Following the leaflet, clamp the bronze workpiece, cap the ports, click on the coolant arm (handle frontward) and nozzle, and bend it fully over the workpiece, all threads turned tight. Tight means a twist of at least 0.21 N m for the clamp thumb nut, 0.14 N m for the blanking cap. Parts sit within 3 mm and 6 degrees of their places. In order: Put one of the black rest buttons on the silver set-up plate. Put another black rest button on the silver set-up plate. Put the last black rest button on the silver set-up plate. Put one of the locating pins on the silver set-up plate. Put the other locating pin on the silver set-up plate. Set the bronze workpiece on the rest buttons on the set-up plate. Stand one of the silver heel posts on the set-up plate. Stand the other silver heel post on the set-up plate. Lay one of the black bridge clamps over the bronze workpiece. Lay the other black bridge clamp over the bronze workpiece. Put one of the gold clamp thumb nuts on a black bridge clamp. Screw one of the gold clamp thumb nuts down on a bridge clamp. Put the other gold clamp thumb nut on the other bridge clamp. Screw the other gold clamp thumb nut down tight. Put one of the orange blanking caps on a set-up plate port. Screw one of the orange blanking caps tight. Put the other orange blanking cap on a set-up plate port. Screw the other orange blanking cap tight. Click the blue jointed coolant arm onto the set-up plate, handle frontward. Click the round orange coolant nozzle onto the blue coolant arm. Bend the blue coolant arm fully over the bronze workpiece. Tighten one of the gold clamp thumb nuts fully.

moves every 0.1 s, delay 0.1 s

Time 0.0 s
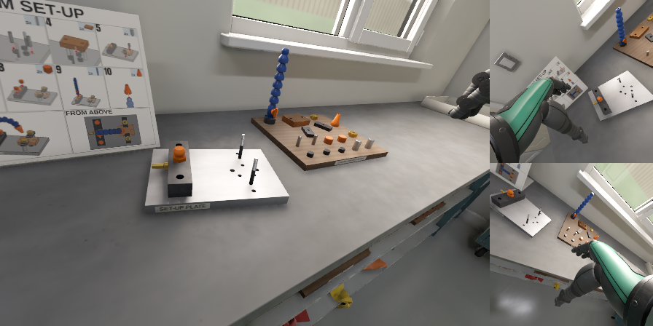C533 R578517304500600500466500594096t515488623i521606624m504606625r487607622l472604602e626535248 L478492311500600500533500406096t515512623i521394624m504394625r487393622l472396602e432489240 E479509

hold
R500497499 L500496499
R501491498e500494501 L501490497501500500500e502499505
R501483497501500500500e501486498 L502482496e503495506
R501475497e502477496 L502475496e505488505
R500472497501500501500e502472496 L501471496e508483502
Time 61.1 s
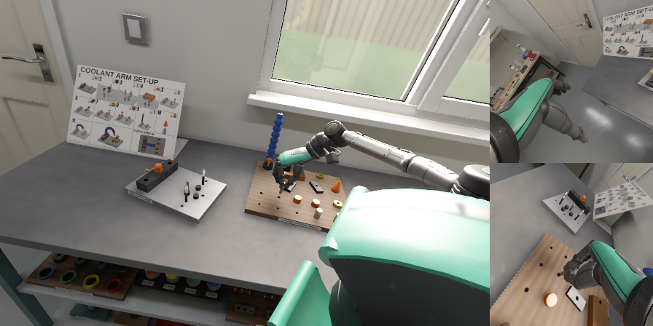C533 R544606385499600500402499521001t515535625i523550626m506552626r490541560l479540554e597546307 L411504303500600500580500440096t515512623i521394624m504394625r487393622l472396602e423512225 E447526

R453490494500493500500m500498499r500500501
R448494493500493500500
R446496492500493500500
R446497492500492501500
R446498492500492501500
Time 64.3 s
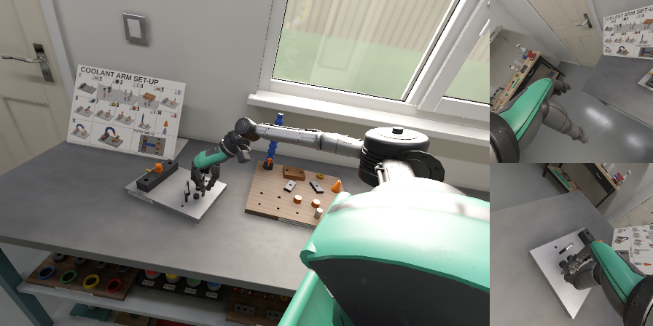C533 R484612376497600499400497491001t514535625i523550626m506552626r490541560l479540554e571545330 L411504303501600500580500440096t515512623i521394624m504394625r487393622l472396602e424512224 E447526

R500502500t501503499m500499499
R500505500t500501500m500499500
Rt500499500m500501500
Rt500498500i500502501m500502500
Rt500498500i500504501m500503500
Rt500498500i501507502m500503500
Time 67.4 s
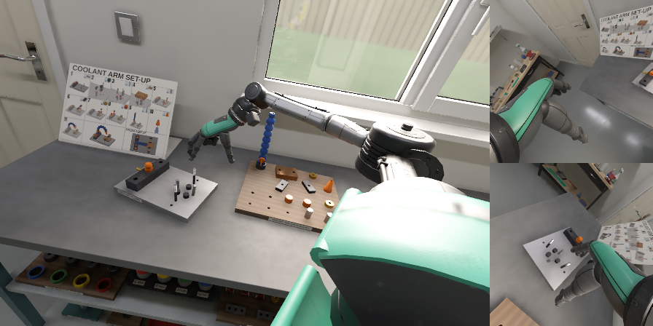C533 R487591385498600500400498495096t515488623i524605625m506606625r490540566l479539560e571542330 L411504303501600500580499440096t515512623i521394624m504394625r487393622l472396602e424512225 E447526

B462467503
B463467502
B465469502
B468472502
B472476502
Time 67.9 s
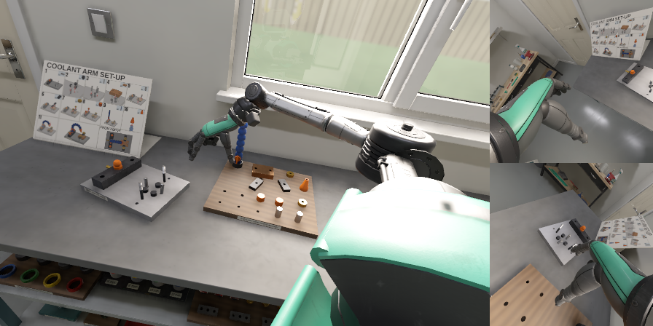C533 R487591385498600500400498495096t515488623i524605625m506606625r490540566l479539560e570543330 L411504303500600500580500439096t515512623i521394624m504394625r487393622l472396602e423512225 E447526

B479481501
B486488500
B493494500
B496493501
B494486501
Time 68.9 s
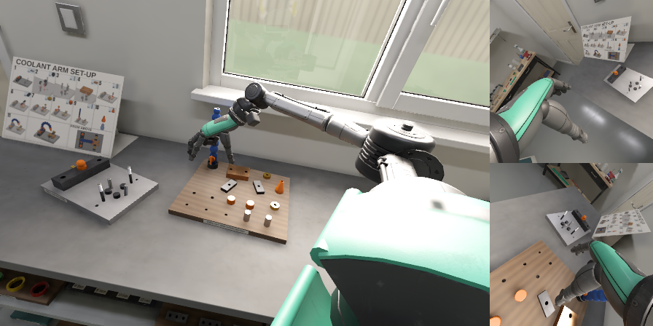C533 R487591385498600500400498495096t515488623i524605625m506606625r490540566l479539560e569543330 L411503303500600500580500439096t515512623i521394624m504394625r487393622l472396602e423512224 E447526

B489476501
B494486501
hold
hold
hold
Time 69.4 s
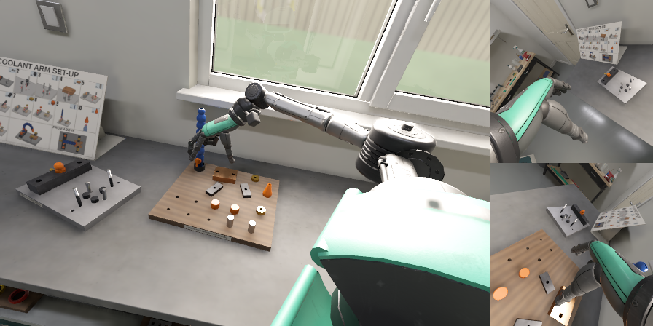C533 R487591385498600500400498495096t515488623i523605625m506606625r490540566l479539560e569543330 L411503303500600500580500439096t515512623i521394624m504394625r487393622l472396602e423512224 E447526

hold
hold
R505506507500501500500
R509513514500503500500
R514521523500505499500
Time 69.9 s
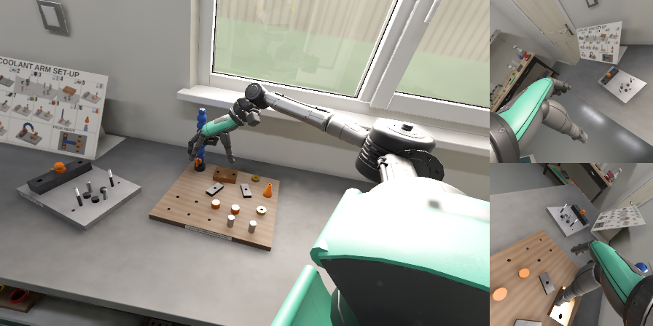C533 R488591386498600500400498495096t515488623i524605625m506606625r490540566l479539560e570543330 L411504303500600500580500439096t515512623i521394624m504394625r487393622l472396602e423512224 E447526

R518525529500506499500
R519527532500506499500
R519526530500506499500
R514521523501505499500
R510514515501504500500
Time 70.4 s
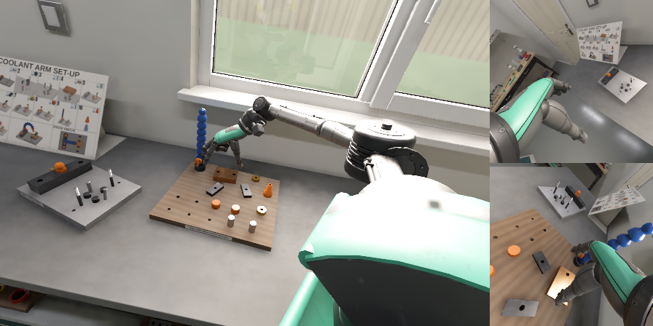C533 R496604400499600499400499505096t515488623i523605625m506606625r490540566l479539560e564545333 L411504303500600500580500440096t515512623i521394624m504394625r487393622l472396602e423512224 E447526

R505506508
R503502503
hold
hold
hold
hold
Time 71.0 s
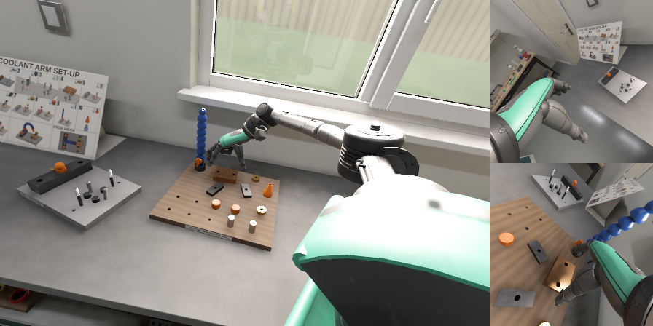C533 R499608404499600500400499508096t515488623i523605625m506606625r490540566l479539560e562546334 L411504303501600500580500440096t515512623i521394624m504394625r487393622l472396602e423512224 E447526

hold
R500505500t500506501i500495501m500495500
R500510500
R500515500t500507501i500495500m500495500
R500516500i500496500m500495500
R500515500i500496500m500495500
R500513500i500495500m500495500
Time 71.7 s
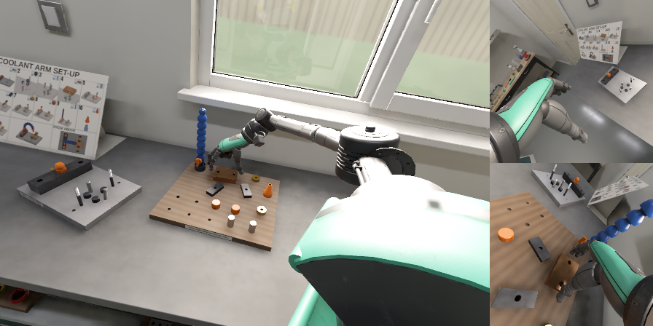C533 R499613404499600500400499508089t515495624i523598625m506600625r490540566l479539560e561547334 L411504303501600500580500440096t515512623i521394624m504394625r487393622l472396602e424512224 E447526

R500509500i500495500m500495500
R500506500i500496500m500495500
Rt500494499i500495500m500495500
Ri501500500m500495500
Rt500498500m501500500
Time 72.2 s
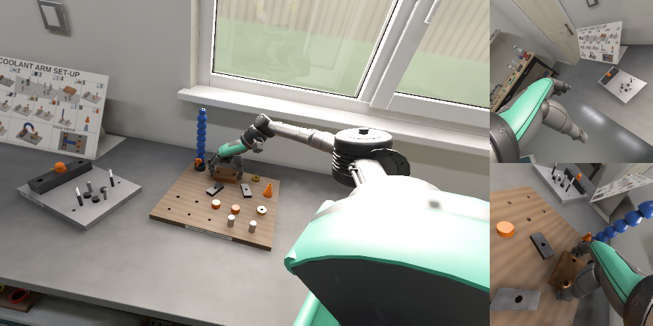C533 R499617404499600500400499508082t515496624i523592625m506593625r490540566l479539560e560548334 L411504303501600500580500440096t515512623i521394624m504394625r487393622l472396602e424512224 E447526

Rt500512502i500496501m500496500r500500499l500500499
Rt501526502i499489500m500490499r500500497l500500498
Rt502538499i499482500m500483498l500500497
Rt502536498i499481500m500482498r500500497
Rt502535497i499481499m500481497r500500497l501501497
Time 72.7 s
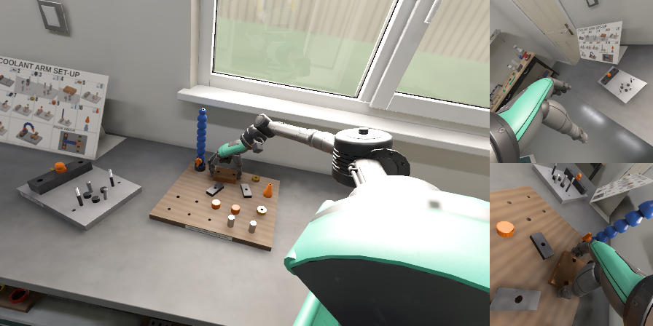C533 R499617404499600500400499508075t515501626i524591625m506591625r490540564l479539558e560548334 L411504303501600500580500440096t515512623i521394624m504394625r487393622l472396602e424512224 E447526

Rt501534497i498480499r500500497
Rr500500497l501501498
R500499499r500500497l500500498
hold
Rr500501498l500500498
R500494499
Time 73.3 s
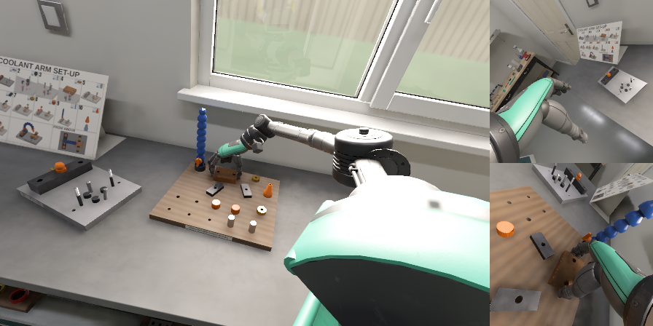C533 R499617404499600500400499508074t515501625i524590625m506590625r491540559l479540553e560548334 L411504303501600500580500440096t515512623i521394624m504394625r487393622l472396602e424512224 E447526

R500484500
R497472496r499501499l500501499
R491463488
R484464476500501500500
R476473465500502500500i499482500r500501499l500501499
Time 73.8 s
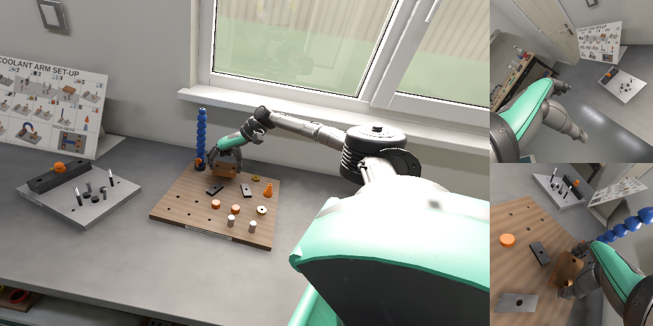C533 R497608401500600500400500508074t515501625i524590625m506590625r490541557l478541552e563546333 L411504303501600500580500439096t515512623i521394624m504394625r487393622l472396602e424512224 E447526

R471483457500503500500
R468490453500503500500
R467491453500503500500
R467493451500503500500
R467493451500503501500
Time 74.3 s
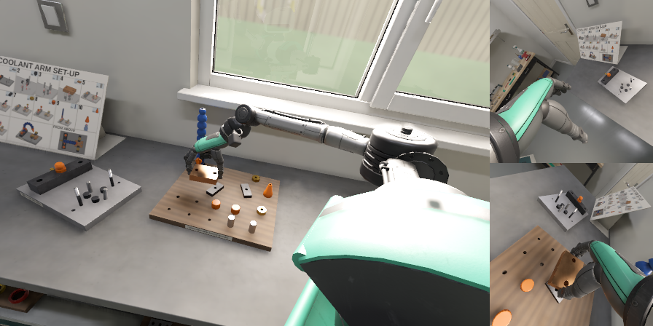C533 R482602379500600500401500513074t515501625i524590626m507590625r490542556l478542551e572544329 L411504303501600500580500439096t515512623i521394624m504394625r487393622l472396602e424512224 E447526

R466493451499503501500
R466493451
R466494451499502500500
R465493452500503500500e484499509
R462492455500504500500e477497511
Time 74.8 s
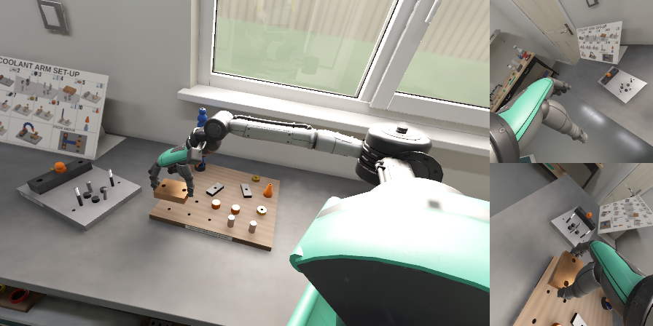C533 R465601355500600500402500518074t515501625i524590626m507590625r490542556l478542551e570544330 L411504303501600500580500440096t515512623i521394624m504394625r487393622l472396602e424512224 E447526

R457491462500505501500e466496514
R451491471499505501500
R447490487500506501500
R446489505500506500500
R449490520500506500500
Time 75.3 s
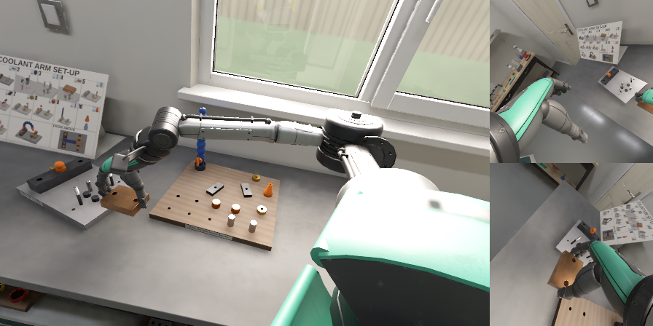C533 R441597341500600500404500526074t515501625i524590626m507590625r490542556l478542551e552543337 L411503303501600500580500439096t515512623i521394624m504394625r487393622l472396602e424511224 E447526

R454490531500506500500
R458492536500505501500
R462495537500505501500t503535497r500501499e455499497
R466501534501504501500e460501494
R471509530501504501500e462505493
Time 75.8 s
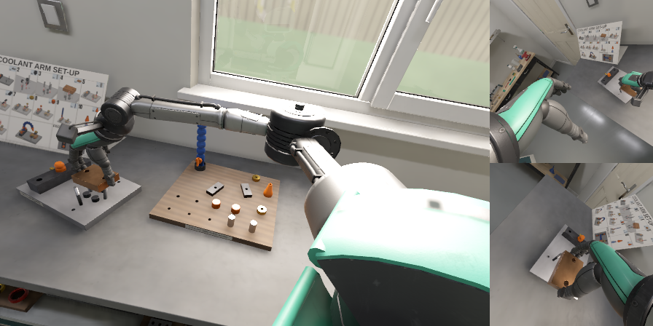C533 R419595357500600499406501535074t515501625i524590626m507590625r490543556l478542551e527543338 L411503303501600500580500439096t515512623i521394624m504394625r487393622l472396602e424511224 E447526

R480516521e471509494
R491520511e486509496
R498515504501501501500
R502506501
hold
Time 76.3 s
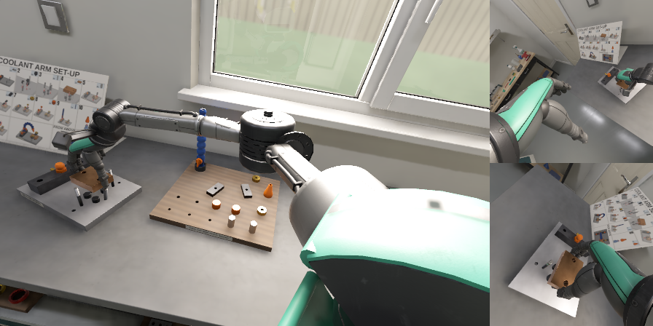C533 R411604364500600499408500538074t516501625i524590626m507590625r490543556l478542551e515547335 L411504303501600500580500439096t515512623i521394624m504394625r487393622l472396602e424512224 E447526

R501496499
hold
R501497500t500535497m499482498
R501497500
hold
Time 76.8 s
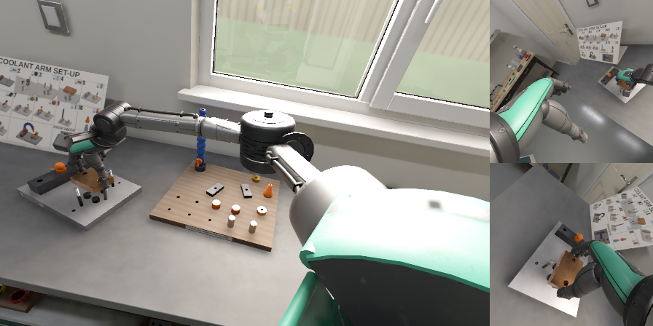C533 R411605365500600499408500538074t516501625i524590626m506590625r490543556l478542551e515547335 L411504303501600500580500440096t515512623i521394624m504394625r487393622l472396602e424512224 E447526

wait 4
R501495498
hold
hold
hold
R500499500501500500500
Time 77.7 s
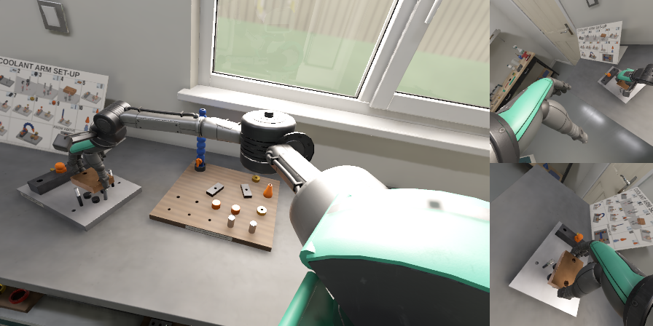C533 R411604364500600499408500538074t515501625i524590626m506590625r490543556l478542551e515547335 L411504303501600500580500440096t515512623i521394624m504394625r487393622l472396602e424512224 E447526

R500502501
R501504501501501500500
R501502500
R500501499
R500501499
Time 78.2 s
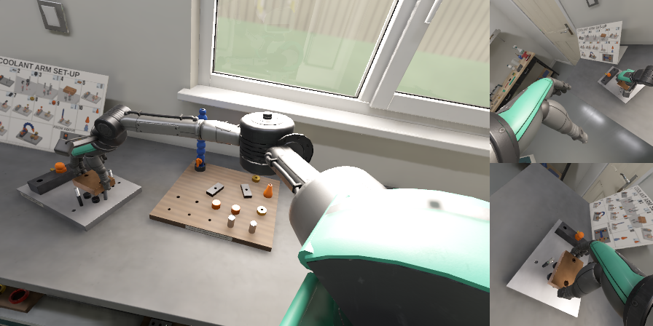C533 R411607365500600500408499539074t515501625i524590626m506590625r490543556l478542551e515548335 L411504303501600500580500440096t515512623i521394624m504394625r487393622l472396602e424512224 E447526

hold
R501498498
hold
R501498499
hold
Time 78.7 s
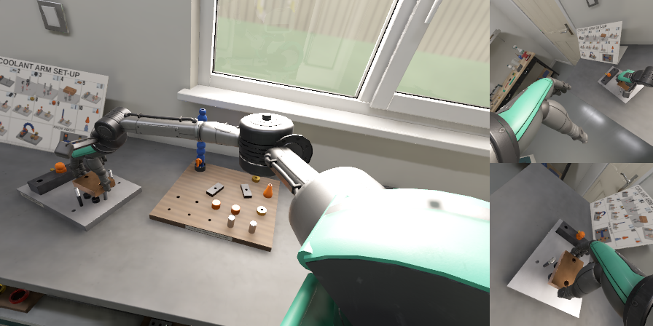C533 R411608365500600500408499539074t514501625i524590626m506590625r490543556l478542551e515548335 L411504303501600500580500440096t515512623i521394624m504394625r487393622l472396602e424512224 E447526

hold
hold
R500495499
R500493499
R501492499
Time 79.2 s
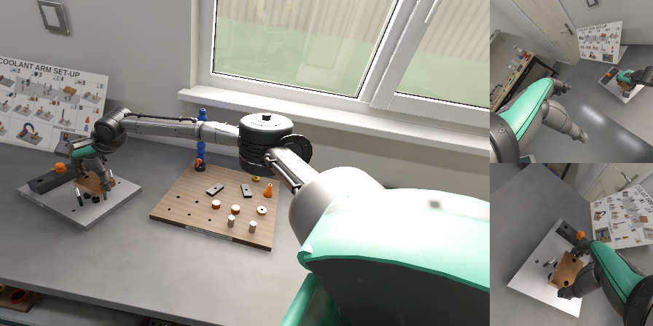C533 R411608365500600500408500539074t514501625i524590626m506590625r490543556l478542551e515548335 L411504303501600500580500440096t515512623i521394624m504394625r487393622l472396602e424512224 E447526

R501492499
R501494499
R500497499
R500500499
R501501499
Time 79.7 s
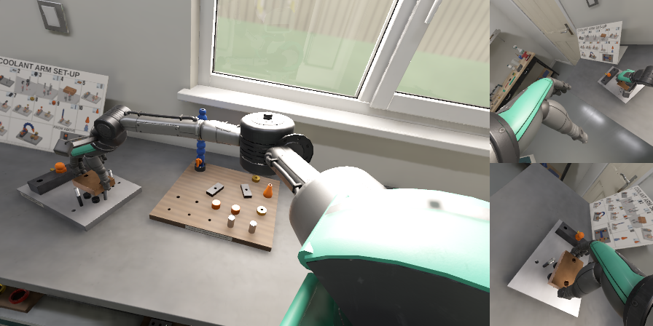C533 R411607365500600500408499539074t514501625i524590626m506590625r490543556l478542551e515548335 L411504303501600500580500440096t515512623i521394624m504394625r487393622l472396602e424512224 E447526

R501500500
hold
hold
hold
hold
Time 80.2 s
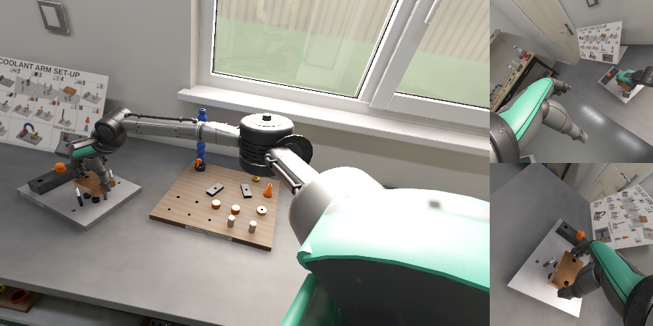C533 R411608365500600500408499539074t514501625i524590626m506590625r490543556l478542551e515548335 L411504303501600500580500440096t515512623i521394624m504394625r487393622l472396602e424512224 E447526

R501495499
R500493499
R500492500
R499492501
R500495500
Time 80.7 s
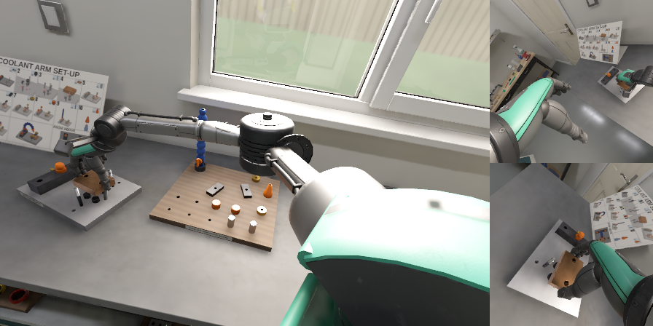C533 R411607365500600500408500539074t514501625i524590626m506590625r490543556l478542551e515548335 L411504303501600500580500440096t515512623i521394624m504394625r487393622l472396602e424512224 E447526

R500497499
R500500499
R500501499
R500500499
R501498499
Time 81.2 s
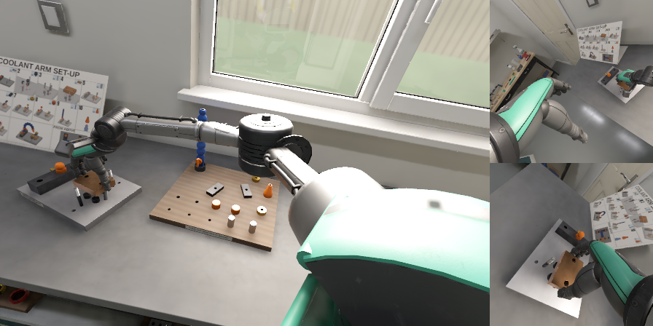C533 R411608365500600500408499539074t514501625i524590626m506590625r490543556l478542551e515549335 L411504303501600500580500440096t515512623i521394624m504394625r487393622l472396602e424512224 E447526

hold
hold
hold
R500495499
R500493499
R500491498
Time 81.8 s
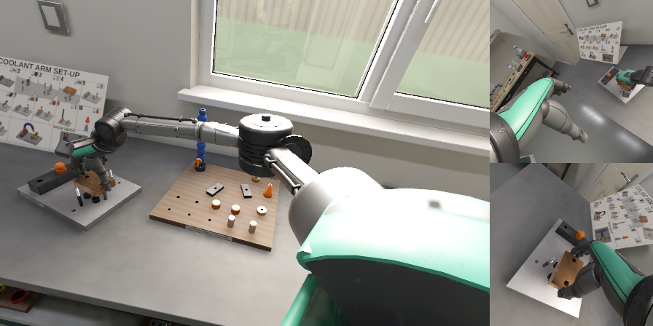C533 R411608365500600500408500539074t514501625i524590626m506590625r490543556l478542551e515549335 L411504303501600500580500440096t515512623i521394624m504394625r487393622l472396602e424512224 E447526

R500492498
R500495498
R500498499
R500500499
R500501499
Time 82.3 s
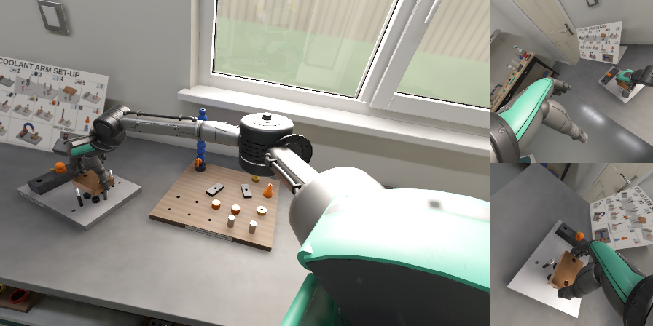C533 R411607365500600500408499539074t514501625i524590626m506590625r490543556l478542551e515548335 L411504303501600500580500440096t515512623i521394624m504394625r487393622l472396602e424512224 E447526

hold
R501498499
hold
hold
hold
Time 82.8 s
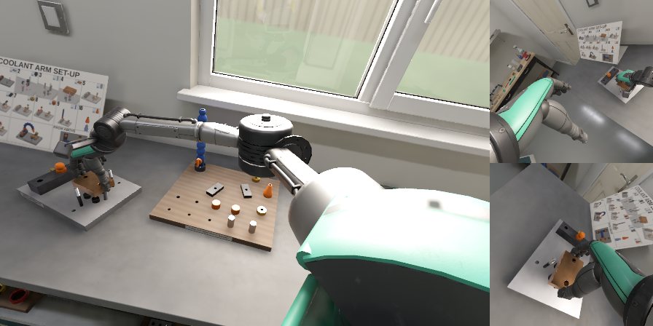C533 R411608365499600501408499539074t514501625i524590626m506590625r490543556l478542551e515549335 L411504303501600500580500440096t515512623i521394624m504394625r487393622l472396602e424512224 E447526

R501495500
R501493500
R501492500
R502492500
R503495500
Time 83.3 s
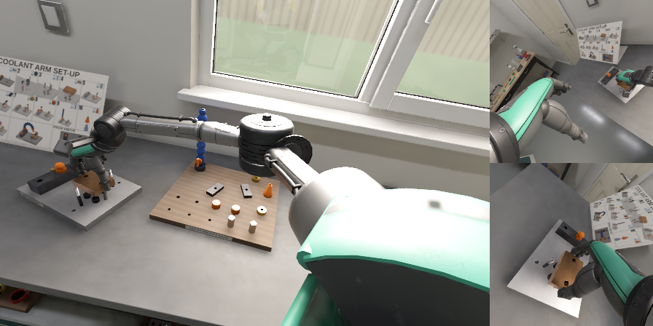C533 R411607365500600500408500539074t514501625i524590626m506590625r490543556l478542551e515548335 L411504303501600500580500440096t515512623i521394624m504394625r487393622l472396602e424512224 E447526

R502498500
R501500500
R500500500
R500499499
R500498499
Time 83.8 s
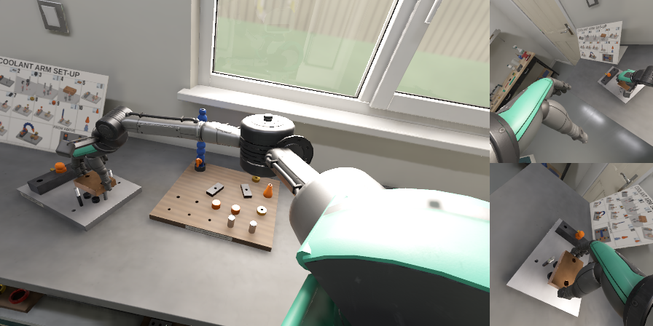C533 R412608365500600500408499539074t514501625i524590626m506590625r490543556l478542551e516549335 L411504303501600500580500440096t515512623i521394624m504394625r487393622l472396602e424512224 E447526

R501498499
hold
hold
hold
R501495499
R501493499
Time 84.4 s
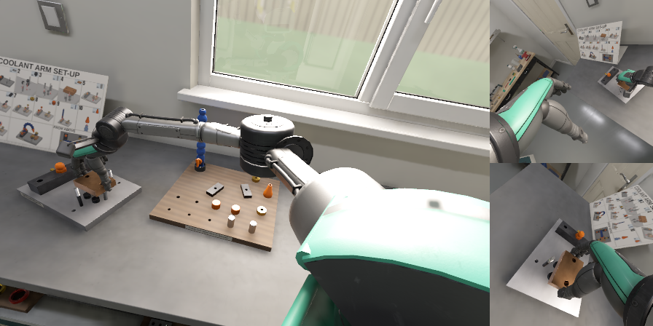C533 R411608365499600501408499539074t514501625i524590626m506590625r490543556l478542551e515549335 L411504303501600500580500440096t515512623i521394624m504394625r487393622l472396602e424512224 E447526

R500492498
R499492497
R499495497t503535497m500482497
R499497497
R500500498
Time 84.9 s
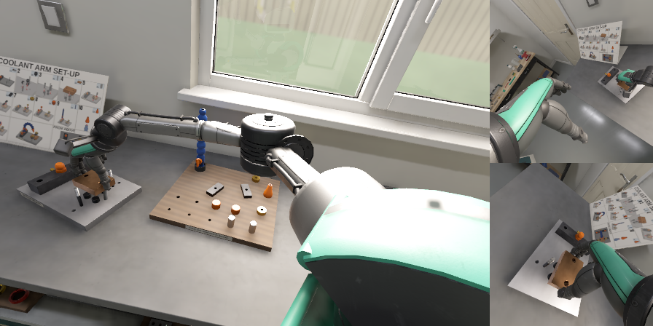C533 R411607365500600501408499539074t515501625i524590626m506590625r490543556l478542551e516548335 L411504303501600500580500440096t515512623i521394624m504394625r487393622l472396602e424512224 E447526

R500500499e499498500
R501500500e500498500
Re499498501
R501498499
hold
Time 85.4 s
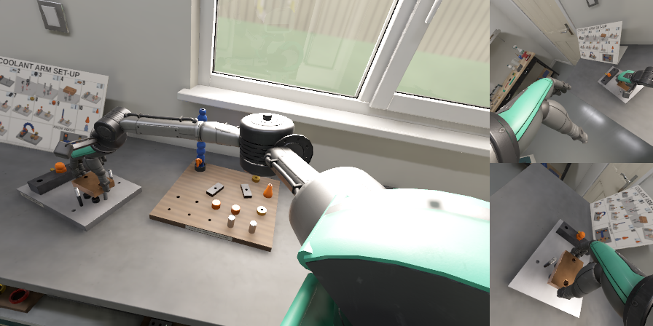C533 R411608364499600501408499539074t516501625i524590626m506590625r490543556l478542551e515548335 L411504303501600500580500440096t515512623i521394624m504394625r487393622l472396602e424512224 E447526

Rt501535497
hold
hold
R501496499
R500493499
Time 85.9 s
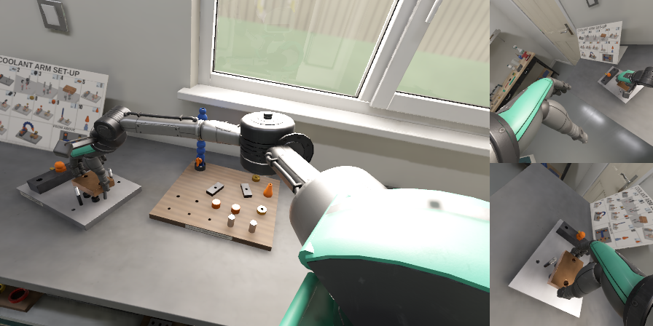C533 R411607364499600501408499539074t515501625i524590626m506590625r490543556l478542551e515548335 L411503303501600500580500439096t515512623i521394624m504394625r487393622l472396602e424511224 E447526

R499492501
R498492502
R499495502
R499497500
R500499499t500535497
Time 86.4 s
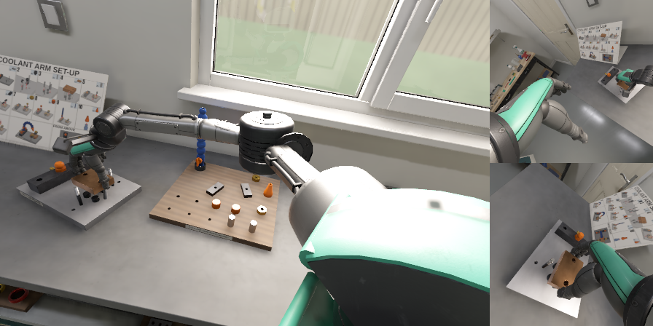C533 R411606365500600501408500539074t515501625i524590626m506590625r490543556l478542551e515547335 L411503303501600500580500439096t515512623i521394624m504394625r487393622l472396602e424511224 E447526

R500500499
R500500499
R500499499
hold
hold
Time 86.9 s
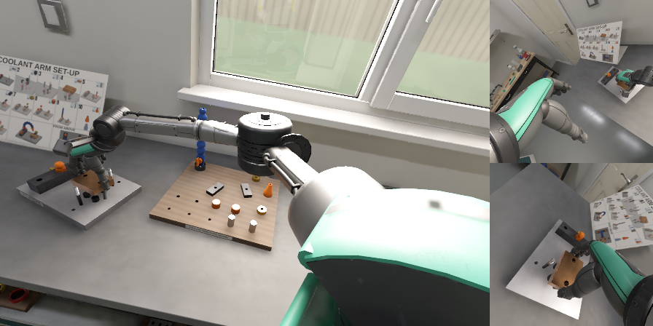C533 R410607365500600500408499539074t514501625i524590626m506590625r490543556l478542551e514548335 L411503303501600500580500439096t515512623i521394624m504394625r487393622l472396602e424511224 E447526

hold
R501495499
R501493499
R502492499
R504492498
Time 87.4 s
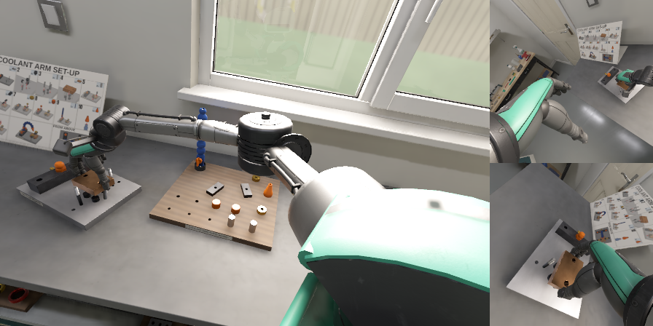C533 R411607365500600500408500539074t514501625i524590626m506590625r490543556l478542551e515548335 L411504303501600500580500439096t515512623i521394624m504394625r487393622l472396602e424511224 E447526

R504494497
R502497498
R501500499
R500501500
R501500500
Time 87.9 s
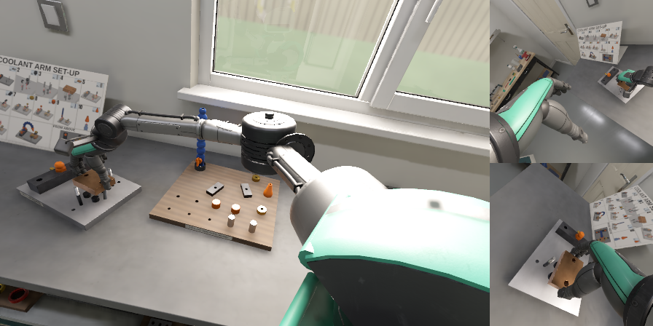C533 R412607364500600500408499539074t514501625i524590626m506590625r490543556l478542551e516548335 L411503303501600500580500439096t515512623i521394624m504394625r487393622l472396602e424511224 E447526

R501498499
hold
hold
hold
R500496499
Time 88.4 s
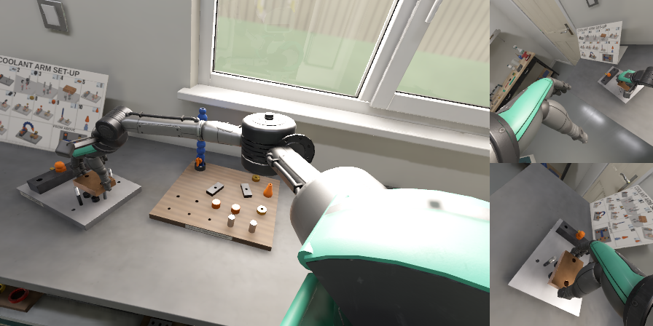C533 R412607365499600501408499539074t514501625i524590626m506590625r490543556l478542551e516548335 L411503303501600500580500439096t515512623i521394624m504394625r487393622l472396602e424511224 E447526

R500493499
R500489500
R499485500
hold
hold
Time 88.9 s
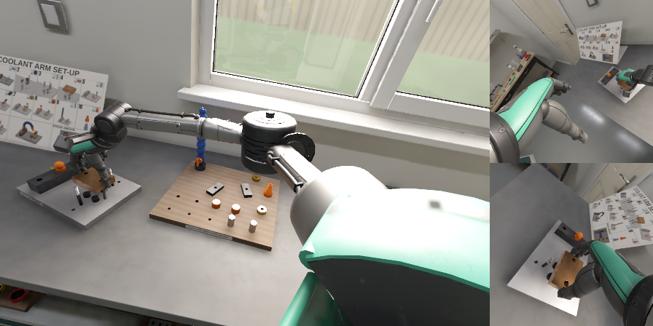C533 R412604365500600500408499539074t514501625i524590626m506590625r490543556l478542551e516547335 L411503303501600500580500440096t515512623i521394624m504394625r487393622l472396602e424511224 E447526

R501496499t502536497
hold
hold
R501487500
R501479501
R504478508
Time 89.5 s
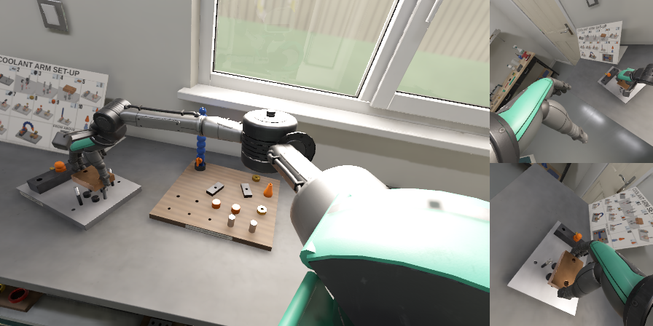C533 R412602365500600501408499539074t514501625i524590626m506590625r490543556l478542551e516547335 L411504303501600500580500439096t515512623i521394624m504394625r487393622l472396602e424511224 E447526

R508486515e501494501
R510492519e501496501
R508493517e502498500
R505495510
hold
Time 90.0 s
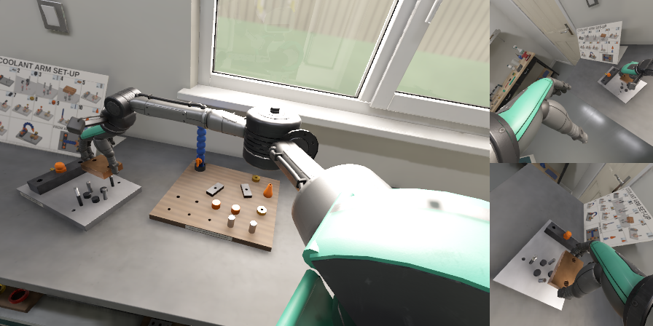C533 R415598372500600500408499539074t515501625i524590626m506590625r490543556l478542551e517545335 L411504303501600500580500439096t515512623i521394624m504394625r487393622l472396602e424512224 E447526

hold
hold
hold
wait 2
R498498494502500501500
R496499488503500502500
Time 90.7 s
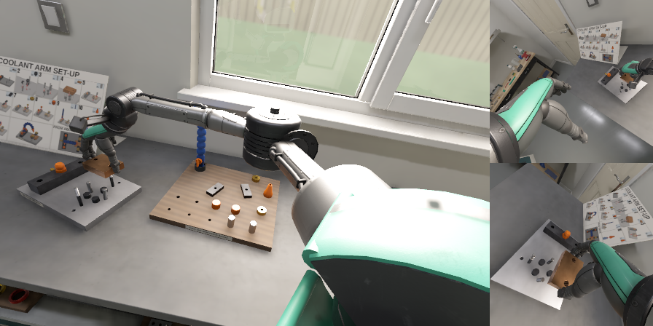C533 R415598373500600501408499539074t515501625i524590626m506590625r490543556l478542551e517545336 L411504303501600500580500440096t515512623i521394624m504394625r487393622l472396602e424512224 E447526

R495500483503500504500
R496500483502500505500
R498504486502500505500
R499507490502500505500
R501509495502500504500
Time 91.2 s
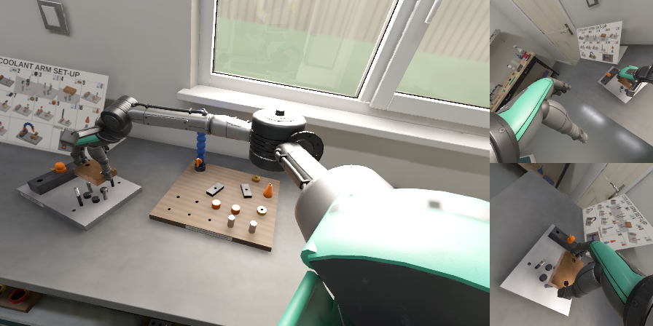C533 R412600366493600505408492539074t515501625i524590626m506590625r490543556l478542551e520546336 L411504303501600500580500440096t515512623i521394624m504394625r487393622l472396602e424512224 E447526

R501508497
R501505499
R500501499
hold
hold
